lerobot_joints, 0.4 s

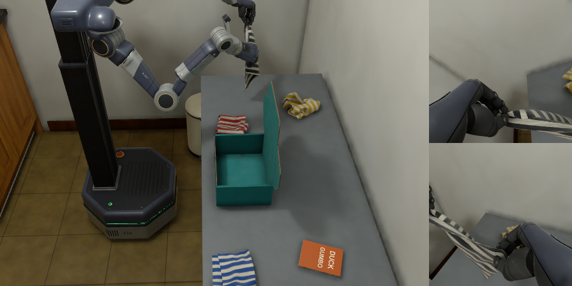R joints 19 51 -25 86 45 -85 30, 600 -90 1071, -4 56 -83, 100 6 0, 0, tips 16 44 122, 21 56 125, 4 55 124, -13 52 122, -28 54 109. L joints 18 100 -84 79 53 -93 83, 620 95 1126, 14 6 -99, -89 -42 -15, 0, tips 16 -42 124, 22 -56 126, 4 -53 125, -12 -48 122, -28 -50 110. Torso joints 610. Base. Camera 448 -1612 2044, 1 72 -69, 100 -2 0
{"right_j1.pos": 19.0, "right_j2.pos": 50.6, "right_j3.pos": -25.1, "right_j4.pos": 85.9, "right_j5.pos": 44.5, "right_j6.pos": -85.3, "right_j7.pos": 29.6, "right_grip.pos": 0, "right_thumb_x.pos": 15.8, "right_thumb_y.pos": 44.0, "right_thumb_z.pos": 122.0, "right_index_x.pos": 21.0, "right_index_y.pos": 56.1, "right_index_z.pos": 125.0, "right_middle_x.pos": 3.9, "right_middle_y.pos": 54.5, "right_middle_z.pos": 124.2, "right_ring_x.pos": -12.6, "right_ring_y.pos": 51.7, "right_ring_z.pos": 121.7, "right_little_x.pos": -27.7, "right_little_y.pos": 53.6, "right_little_z.pos": 109.3, "left_j1.pos": 18.0, "left_j2.pos": 99.9, "left_j3.pos": -84.5, "left_j4.pos": 78.7, "left_j5.pos": 52.9, "left_j6.pos": -92.7, "left_j7.pos": 82.9, "left_grip.pos": 0, "left_thumb_x.pos": 15.7, "left_thumb_y.pos": -41.9, "left_thumb_z.pos": 123.6, "left_index_x.pos": 21.5, "left_index_y.pos": -55.7, "left_index_z.pos": 126.1, "left_middle_x.pos": 3.9, "left_middle_y.pos": -53.4, "left_middle_z.pos": 124.8, "left_ring_x.pos": -12.4, "left_ring_y.pos": -48.4, "left_ring_z.pos": 121.8, "left_little_x.pos": -27.8, "left_little_y.pos": -49.8, "left_little_z.pos": 109.6, "t1.pos": 610.3, "forward.pos": 0.0, "left.pos": 0.0, "turn_left.pos": 0.0}

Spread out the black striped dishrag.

{"right_j1.pos": 15.5, "right_j2.pos": 60.0, "right_j3.pos": -26.5, "right_j4.pos": 73.4, "right_j5.pos": 44.8, "right_j6.pos": -84.5, "right_j7.pos": 23.3, "right_grip.pos": 0, "right_thumb_x.pos": 16.9, "right_thumb_y.pos": 51.2, "right_thumb_z.pos": 119.2, "right_index_x.pos": 20.6, "right_index_y.pos": 49.1, "right_index_z.pos": 122.5, "right_middle_x.pos": 4.1, "right_middle_y.pos": 53.4, "right_middle_z.pos": 123.3, "right_ring_x.pos": -12.6, "right_ring_y.pos": 51.6, "right_ring_z.pos": 121.7, "right_little_x.pos": -27.6, "right_little_y.pos": 53.6, "right_little_z.pos": 109.3, "left_j1.pos": 17.8, "left_j2.pos": 96.8, "left_j3.pos": -83.6, "left_j4.pos": 72.4, "left_j5.pos": 50.9, "left_j6.pos": -88.4, "left_j7.pos": 76.9, "left_grip.pos": 0, "left_thumb_x.pos": 16.8, "left_thumb_y.pos": -53.1, "left_thumb_z.pos": 119.3, "left_index_x.pos": 20.4, "left_index_y.pos": -45.3, "left_index_z.pos": 122.1, "left_middle_x.pos": 4.2, "left_middle_y.pos": -49.9, "left_middle_z.pos": 123.1, "left_ring_x.pos": -12.4, "left_ring_y.pos": -48.3, "left_ring_z.pos": 121.8, "left_little_x.pos": -27.7, "left_little_y.pos": -49.7, "left_little_z.pos": 109.6, "t1.pos": 611.8, "forward.pos": 0.0, "left.pos": 0.3, "turn_left.pos": 0.0}
